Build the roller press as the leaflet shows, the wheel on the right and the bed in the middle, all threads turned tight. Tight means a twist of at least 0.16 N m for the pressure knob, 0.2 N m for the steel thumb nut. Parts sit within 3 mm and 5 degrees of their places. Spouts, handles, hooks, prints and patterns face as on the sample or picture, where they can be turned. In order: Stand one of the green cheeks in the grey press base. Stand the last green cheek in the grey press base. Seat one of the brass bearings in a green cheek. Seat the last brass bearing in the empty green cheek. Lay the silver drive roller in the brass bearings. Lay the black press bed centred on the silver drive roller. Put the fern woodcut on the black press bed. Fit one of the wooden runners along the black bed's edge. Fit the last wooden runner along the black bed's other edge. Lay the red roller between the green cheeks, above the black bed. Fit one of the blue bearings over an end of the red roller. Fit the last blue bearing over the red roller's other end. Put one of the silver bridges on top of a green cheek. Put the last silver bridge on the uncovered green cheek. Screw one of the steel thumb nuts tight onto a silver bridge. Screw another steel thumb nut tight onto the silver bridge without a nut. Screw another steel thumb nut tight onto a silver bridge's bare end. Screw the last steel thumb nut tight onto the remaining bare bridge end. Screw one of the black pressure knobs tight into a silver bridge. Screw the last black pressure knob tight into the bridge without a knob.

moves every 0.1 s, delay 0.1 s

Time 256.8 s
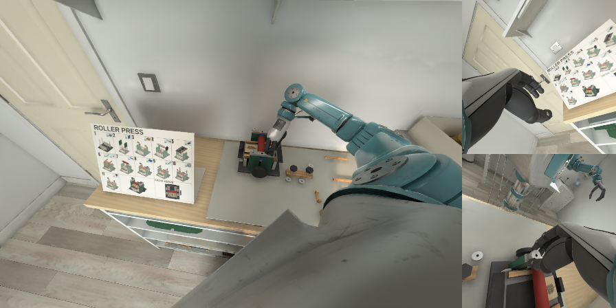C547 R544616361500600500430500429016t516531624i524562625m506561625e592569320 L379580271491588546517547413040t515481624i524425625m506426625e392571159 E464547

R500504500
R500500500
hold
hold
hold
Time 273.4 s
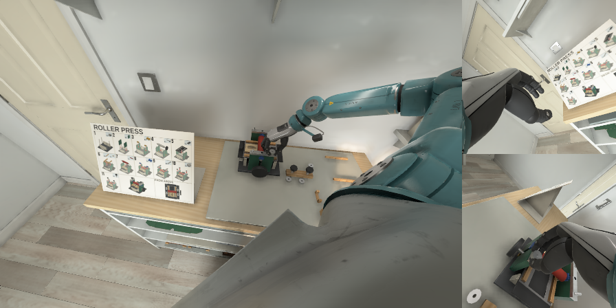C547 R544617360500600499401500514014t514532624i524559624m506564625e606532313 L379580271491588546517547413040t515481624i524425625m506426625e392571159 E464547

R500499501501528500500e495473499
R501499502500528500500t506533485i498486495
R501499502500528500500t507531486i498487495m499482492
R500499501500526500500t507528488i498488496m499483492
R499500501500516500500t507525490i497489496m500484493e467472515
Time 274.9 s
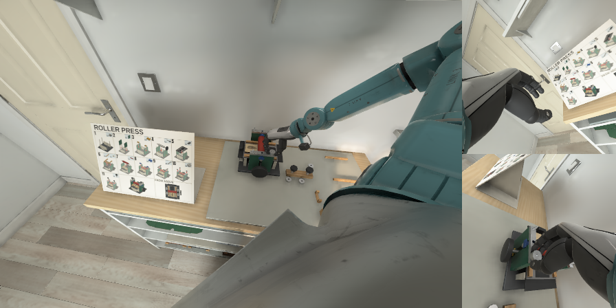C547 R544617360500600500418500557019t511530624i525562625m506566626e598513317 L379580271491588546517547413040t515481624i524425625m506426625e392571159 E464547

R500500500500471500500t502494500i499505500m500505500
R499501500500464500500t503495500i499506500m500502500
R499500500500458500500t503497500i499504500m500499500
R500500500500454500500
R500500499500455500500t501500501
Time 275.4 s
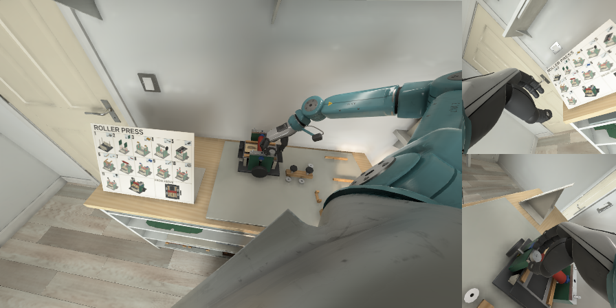C547 R544617361500600500400500498029t514525624i524568625m506569625e607534314 L379580271491588546517547413040t515481624i524425625m506426625e392571159 E464547

R501500499500458499500
R501500500500466499500
R501500500500476499500
R500500499500486499500t501500500
R500500499
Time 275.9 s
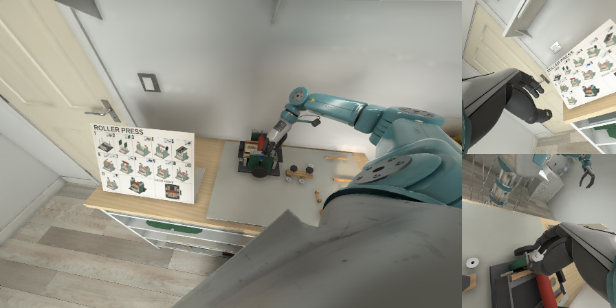C547 R544617361499600500419499441028t514525625i524568625m506568625e599556319 L379580271491588546517547413040t515481624i524425625m506426625e392571159 E464547

hold
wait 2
Rt500506500i500496501m500495500
R500500500500501500500i500492501
R500500500500502500500t500501500i500495500m500495500
R500500500500504500500t500502499i500499499m500500499
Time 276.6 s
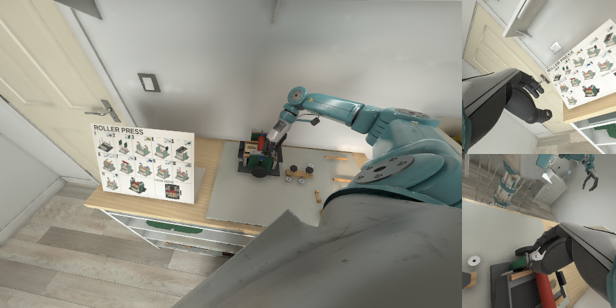C547 R544617361500600500420500440021t515527625i524563626m506564625e598557320 L379580271491588546517547413040t515481624i524425625m506426625e392571159 E464547

R500500500500506500500t501511497i499497498m500497498
R500500500500509500500t502523493i499491497m500492496
R499500499500513500500t502519494i499493498m500493497
R499500499500517500500t502520493i499492498m500492497
R499500499500523500500t503524491i498491497m499490496
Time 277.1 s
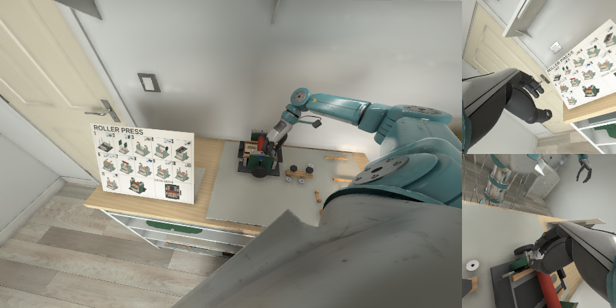C547 R544617360500600500413500451016t515530624i524560624m506562624e601554318 L379580271491588546517547413040t515481624i524425625m506426625e392571159 E464547

R499500500500527500500t505527489i498490496m499488495
R499500500500528501500t506530488i498489496m499486494
R499499501500527501500t508533485i498488495m499483492
R500500501500521500500t510535484m499482492
R500500502501514500500t511533485i498490496m499482492
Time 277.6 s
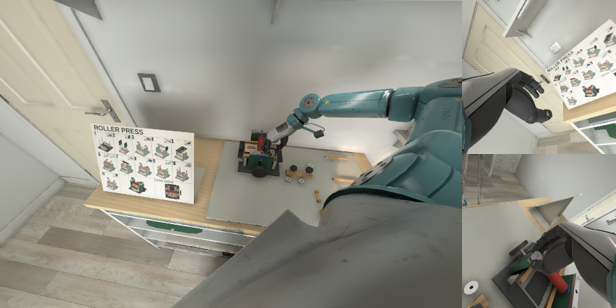C547 R544617360500600499400500495014t510531623i523558624m506563625e606537315 L379580271491588546517547414040t515481624i524425625m506426625e392571159 E464547

R499499502501510500500t512531486i498491496m499483492
R499499501500509500500t512529488m500484493
R499499502500509500500t512527489i498492497m500485493
R499499501500509500500t513526490
R499499501500509500500t513525490i498492497m500486493
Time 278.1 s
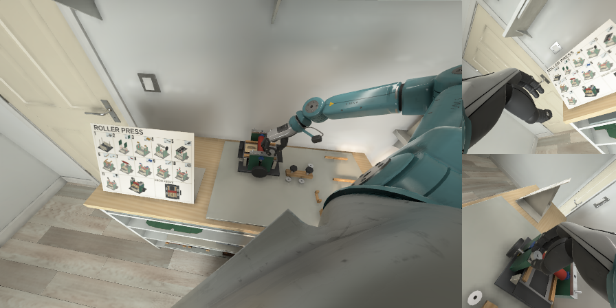C547 R544617360500600499401500515014t509532623i523558624m506563625e606531313 L379580271491588546517547413040t515481624i524425625m506426625e392571159 E464547

R499500501500508500500t513524491m500486494
R499499501501508500500i498493497
R500499501501508500500t513524491
R500500501500509500500
R499500501500509500500
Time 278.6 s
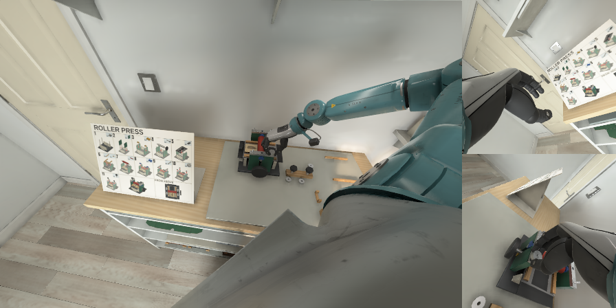C547 R544617360500600500404500529014t511532623i524559624m506564625e606527313 L379580271491588546517547413040t515481624i524425625m506426625e392571159 E464547

R500500501500508500500t512525490i498491497
R500500501500508500500t513527489m499485493e498493500
R500500501500508500500
R500500500500499500500
hold
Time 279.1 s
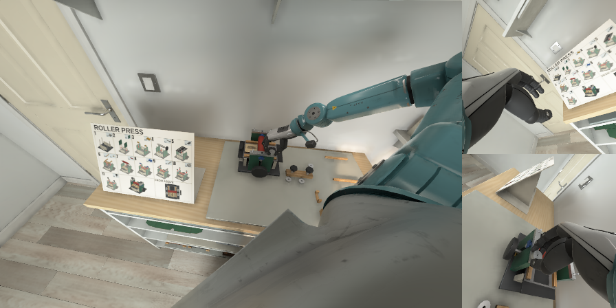C547 R544617360500600500409500542014t512532623i524558624m505564625e605523313 L379580271491588546517547413040t515481624i524425625m506426625e392571159 E464547

Rt501523491i498490496m501482492
Rt493514494m501486495
Rt493512495
Rt492510496i499492497m500488495
R503496501t492507498i499494499m501489496
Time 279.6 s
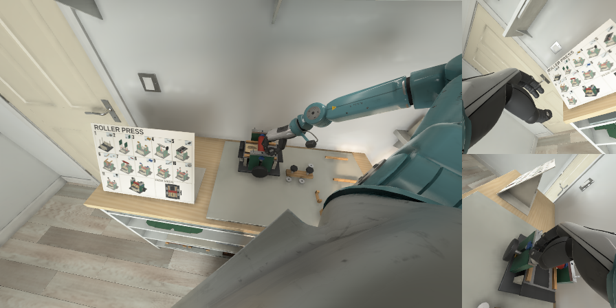C547 R543617360499600500408499539000t526547619i523556623m505561625e605524313 L379580271491588546517547413040t515481624i524425625m506426625e392571159 E464547

R503493501t491503499i499495499m501491496
R503490501t490499500i499497499m501492497
R503489501t490496501i500499499m500494497
R504488501t491494502i500501500m500495498
R502491500t495490504i501504502m500500501
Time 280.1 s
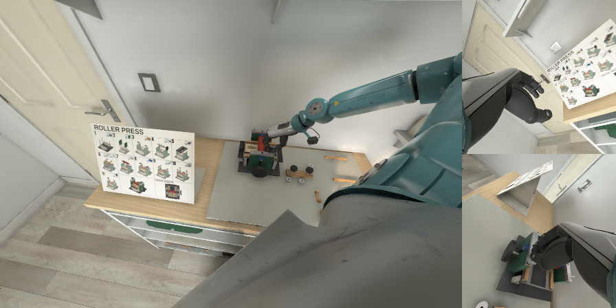C547 R544613360500600500408500540000t518543621i523556624m506558624e605521312 L379580271491588546517547413040t515481624i524425625m506426625e392571159 E464547

R500495500m500503502
hold
hold
hold
R496492500501499501500t500497500i500503500m500503500
R489484499501497503500t500491500i500508500m500508500
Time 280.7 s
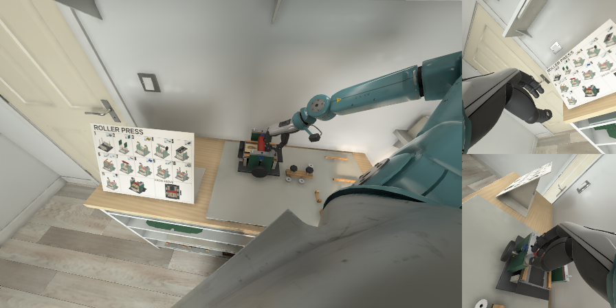C547 R544611360500600500408500539011t515534625i524560626m506560625e605519311 L379580271491588546517547413040t515481624i524425625m506426625e392571159 E464547

R479479498502494506500t500486500i500513500m500513500
R470480498503492509500t500488500i500511500m500511500
R463480498503490512500
R458479498504488513500
R456478497504488514500
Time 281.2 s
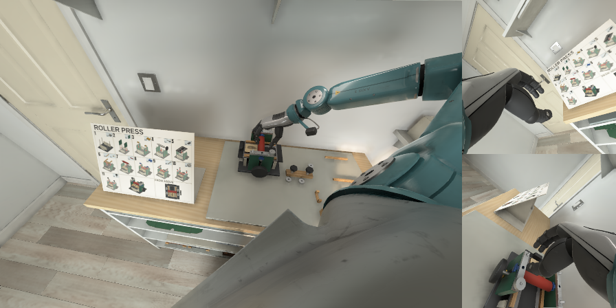C547 R531601360487599503405487528038t515520625i524573626m506574625e606522311 L379580271491588546517547413040t515481624i524425625m506426625e392571159 E464547

R456479497503488514500
R458480498502489514500
R462482499501490513500
R467484499501491511500
R473487499500492509500
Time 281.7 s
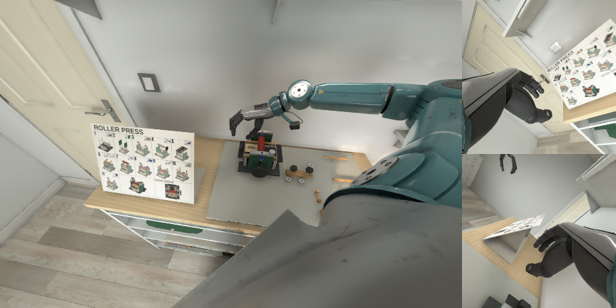C547 R506589358461592502408461506040t515519625i524574626m506574625e603548317 L379580271491588546517547413040t515481624i524425625m506426625e392571159 E464547

R480491499500494506500
R487494500500497504500
R494497500500499502500
hold
hold
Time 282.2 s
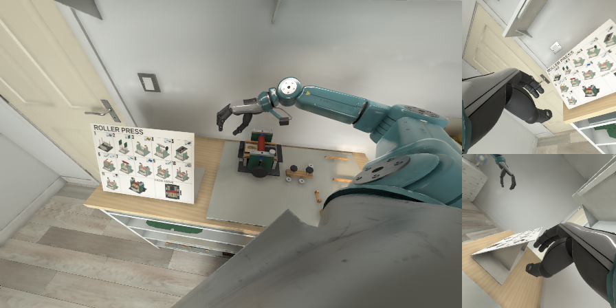C547 R498585358453588499412453499040t515519625i524574626m506574625e599556319 L379580271491588546517547413040t515481624i524425625m506426625e392571159 E464547

B500500499
B500499493
B499497483
B497496470
B496494458
B496493447
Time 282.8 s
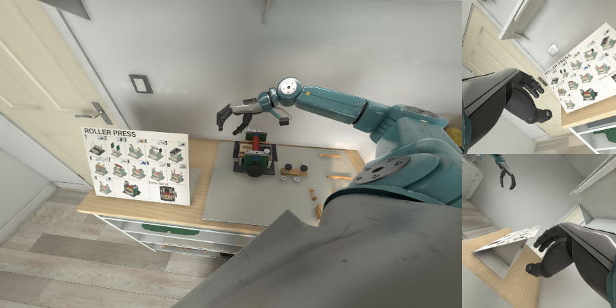C547 R499585358453588499412453499040t515519625i524574626m506574625e600556319 L379580271491588546517547413040t515481624i524425625m506426625e392571159 E464547

R500500500 B495492439
B494491433
B494490428
B494490425
B494490425
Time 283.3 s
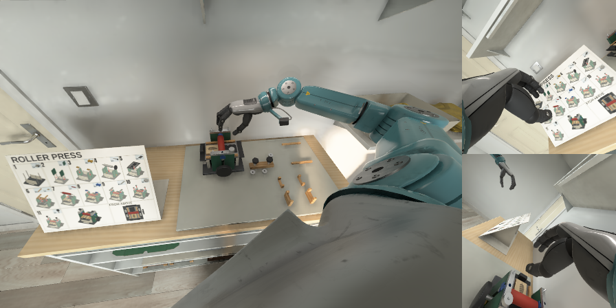C547 R498585358453588499412453499040t515519625i524574626m506574625e599556319 L379580271491588546517547413040t515481624i524425625m506426625e392571159 E464547

B494490428
B495490432
B495491438
B495493446
B496494455
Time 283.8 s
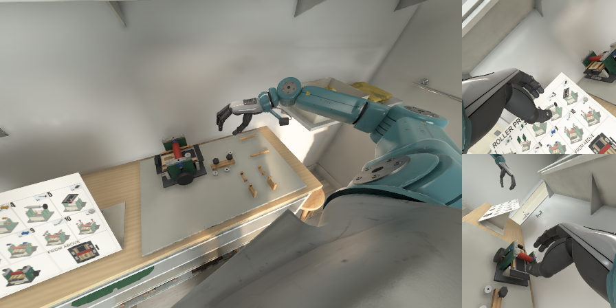C547 R498585358453588499412453499040t515519625i524574626m506574625e599556319 L379580271491588546517547413040t515481624i524425625m506426625e392571159 E464547

B498496466
B499497479
B499499491
B500499493
B501497485
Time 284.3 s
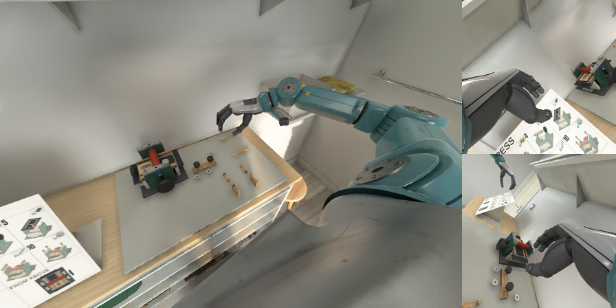C547 R498585358453588499412453499040t515519625i524574626m506574625e599556319 L379580271491588546517547413040t515481624i524425625m506426625e392571159 E464547

B501495472
B501493459
B501492448
B501491440
B501489433
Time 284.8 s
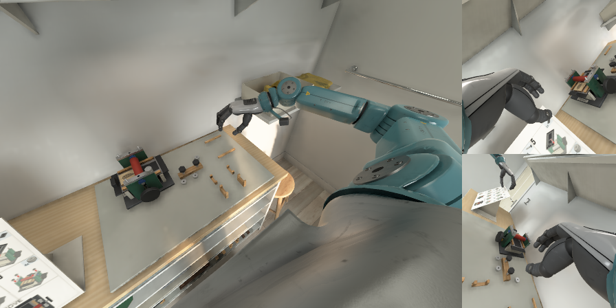C547 R498585358453588499412453499040t515519625i524574626m506574625e599556319 L379580271491588546517547413040t515481624i524425625m506426625e392571159 E464547

B501488429
B502488426
B502488425
B501489427
B501489431
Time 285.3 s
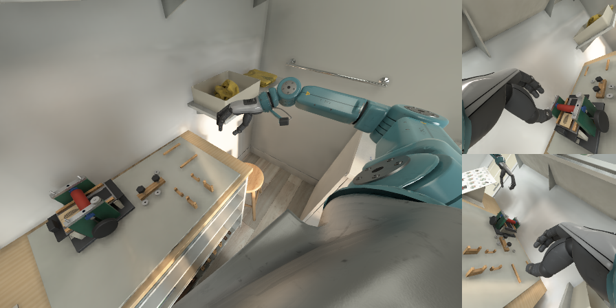C547 R498585358453588499412453499040t515519625i524574626m506574625e599556319 L379580271491588546517547413040t515481624i524425625m506426625e392571159 E464547

B501490436
B501491444
B501493454
B501494465
B501496476
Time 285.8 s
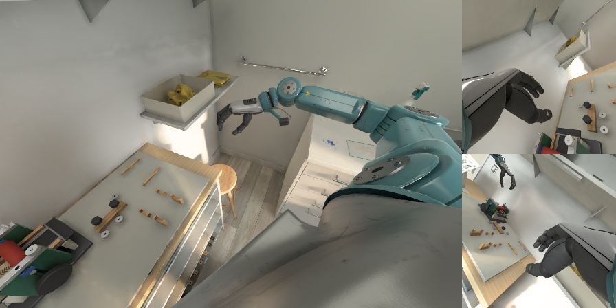C547 R498585358453588499412453499040t515519625i524574626m506574625e599556319 L379580271491588546517547413040t515481624i524425625m506426625e392571159 E464547

B501498489
hold
hold
hold
hold
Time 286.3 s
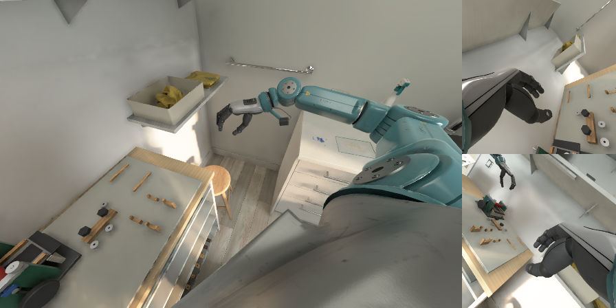C547 R498585358453588499412453499040t515519625i524574626m506574625e599556319 L379580271491588546517547413040t515481624i524425625m506426625e392571159 E464547

hold
hold
hold
E504500
E519500
E546500
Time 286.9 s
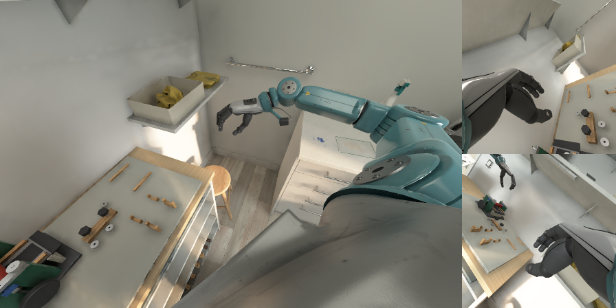C547 R499585358453588499412453499040t515519625i524574626m506574625e600556319 L379580272491588546517547413040t515481624i524425625m506426625e392571160 E464547

E578500
E609500
E633500
E648500
E652500
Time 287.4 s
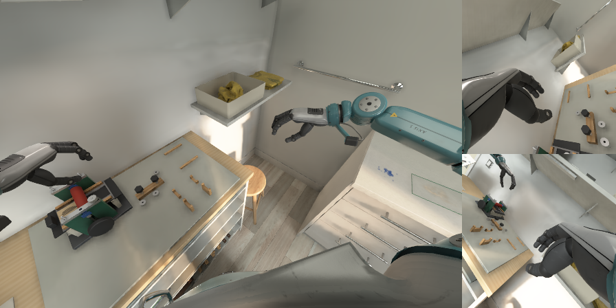C547 R553585346457588519420453537040t515519625i524574626m506574625e628556268 L409580319511588546478547415040t515481624i524425625m506426625e372571212 E489547

E646500
E630500
E606500
E574500
hold
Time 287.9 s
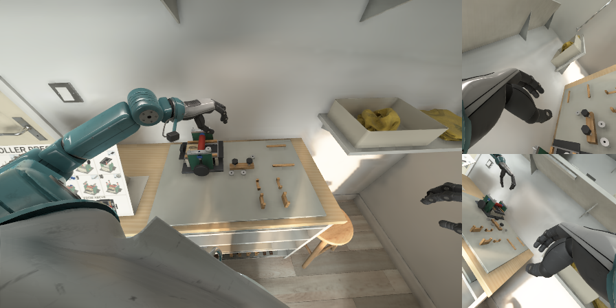C547 R619585277483588543467453582040t515519625i524574626m506574625e620556169 L496580357540588525425547453040t515481624i524425625m506426625e396571305 E533547

hold
hold
hold
hold
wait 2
L507508503499495502500t500497500i500503500m500503500
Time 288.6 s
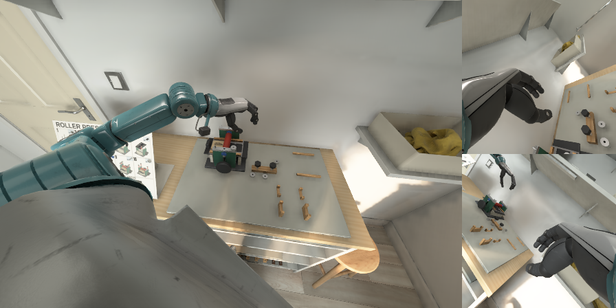C547 R625585260489588545479453586040t515519625i524574626m506574625e610556153 L514580357543588519419547464040t515481624i524425625m506426625e407571319 E541547

L514518505498490504500t500496500i500501500m500502500
L522526509496485505500t500498500i500501500
L528532511495481507500t500498500i500501500m500501500
L534538513494477508500t500493498i500504499m500504499
L538544515493474508500t500499500i501500500m500501500
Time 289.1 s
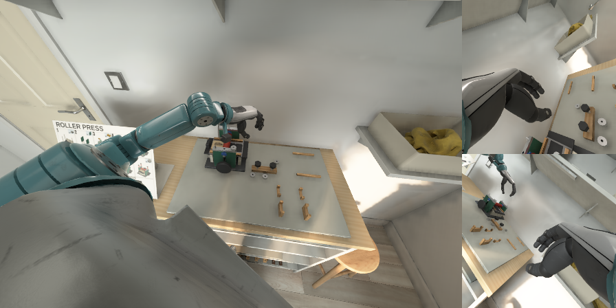C547 R625585260489588545479453586040t515519625i524574626m506574625e610556153 L522591360532592522425539446035t515478624i524427625m506428625e422582323 E541547

L541547515491472508500t500502500i500500501
L541548516490471508500
L541548516490471507500i500501500
L540549516490472505500
L537547516490474504500
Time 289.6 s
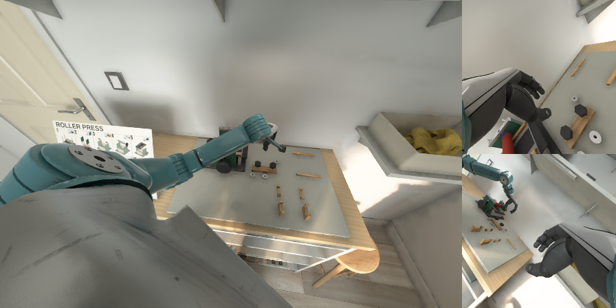C547 R625585260489589545479453586040t515519625i524574626m506574625e610556153 L542615368508598516458518411034t515477624i524428626m506429625e461597320 E541547

L533545515490476503500
L526539512492480501500
L519533508494485500500
L510526504496492500500
L503520501498497500500
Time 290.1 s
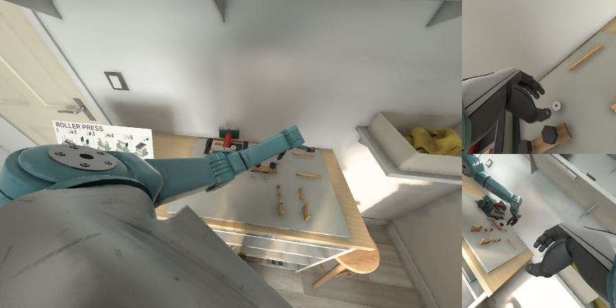C547 R625585260489588545479453586040t515519625i524574626m506574625e610556153 L557636374500600502495502400034t515478624i524429625m506429625e491590315 E541547

L499511501
L499504501
hold
hold
hold
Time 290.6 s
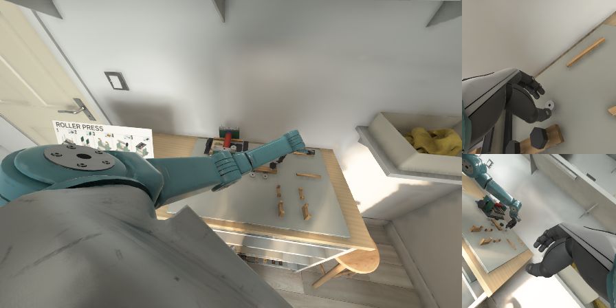C547 R625585260489588545479453586040t515519625i524574626m506574625e610556153 L558641375500600500498500400034t515478624i524429625m506429625e494588314 E541547

L500509500
L501518500
L501520500
L501516500
L500509500
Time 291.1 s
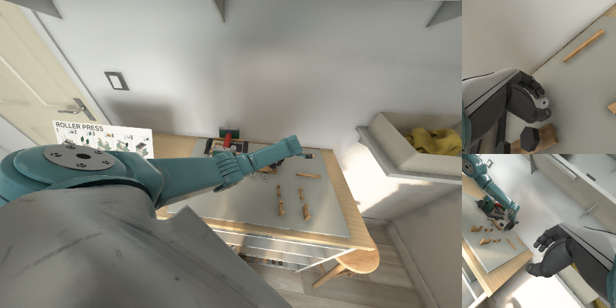C547 R625585260489588545479453586040t515519625i524574626m506574625e610556153 L558648375500600500498500400034t515478624i524429625m506429625e495588313 E541547

hold
hold
Lt500498500i500503500m500502500
Lt500496500i500505500m500505500
Li500505500
Lt500496500i500505500m500505500
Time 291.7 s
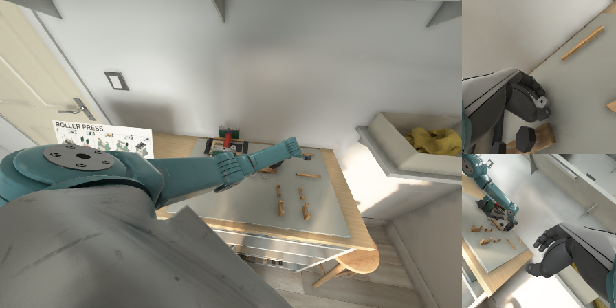C547 R625585260489588545479453586040t515519625i524574626m506574625e610556153 L558649375500600500498500400028t515475624i524433625m506432625e496588313 E541547

Lt500497500i500505500m500505500
Lt500497500i500505500m500505500
Lt500497500i500505500m500505500
Lt500501500i500505500m501500500
Lt500498499i499501499m500501499
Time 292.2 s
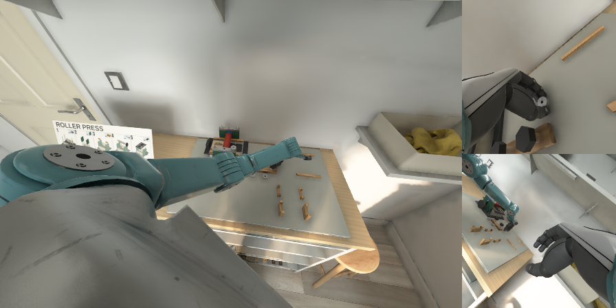C547 R625585260489588545479453586040t515519625i524574626m506574625e610556153 L558649375500600500498500400019t515473624i524439626m506438626e496588313 E541547

Lt500491498i499503499m500504498
Lt501485496i499505498m499506497
Lt501489497i499504498m500505498
Li499505498
Lt501490498
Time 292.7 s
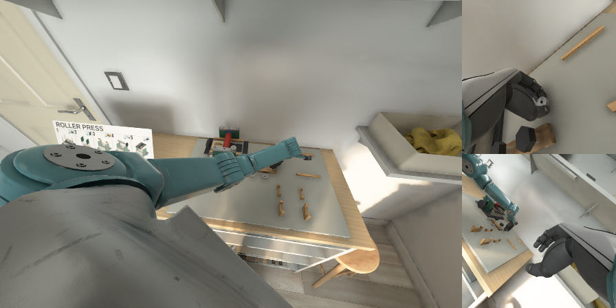C547 R625585260489588545479453586040t515519625i524574626m506574625e610556153 L558649375500600500498500400017t515471624i524440625m506438625e496588313 E541547

Lm499506498
Lt501489498
hold
hold
L500489499t501488497i499506499m500506498
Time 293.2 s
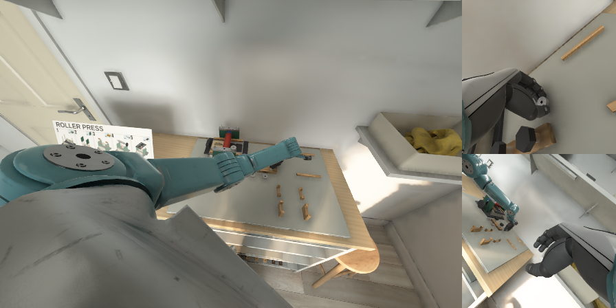C547 R625585260489588545479453586040t515519625i524574626m506574625e610556153 L558649375500600500498500400017t516471624i524440625m506439625e496588313 E541547

L500477500
L496465502500499500500
L490458506500496500500t500487496i499506498
L476458514500492500500t500486496m500507497
L462462522500488500500t501485496i499507498m500508497e480497518
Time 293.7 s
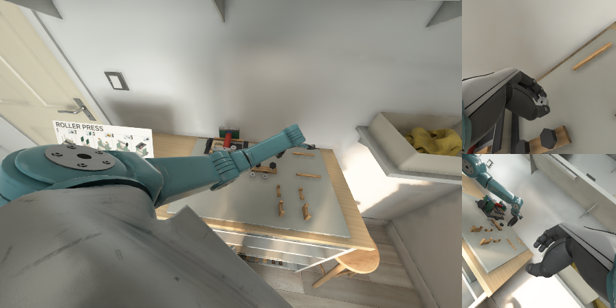C547 R625585260489588545479453586040t515519625i524574626m506574625e610556153 L556633377500600500502500400016t515471624i524440626m506438625e492589315 E541547

L452468528500484500500
L449472530500483500500
L448474530499483501500
L448474530500483501500
L450474529500483501500
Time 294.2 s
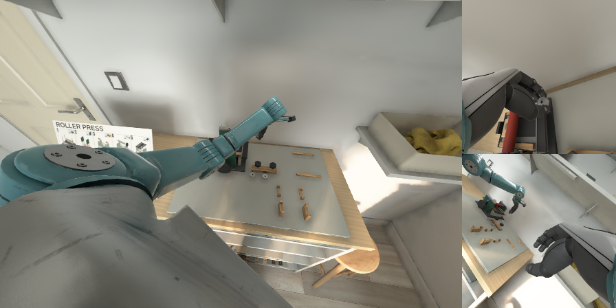C547 R625585260489588545479453586040t515519625i524574626m506574625e610556153 L530617392500600500530500405016t515470624i524440626m506438625e481587324 E541547

L453477528500484500500
L460483524500487500500
L468490519500489501500
L481501511500493501500
L492509504
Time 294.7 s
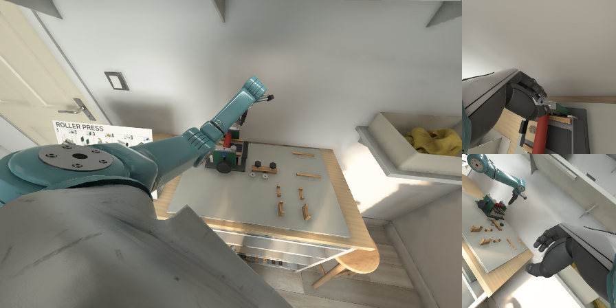C547 R625585260489588545479453586040t515519625i524574626m506574625e610556153 L509608404500600500553500415016t515470624i524440626m506438625e474581331 E541547

L499508501
L500503500
hold
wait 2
L501501500
L501503501
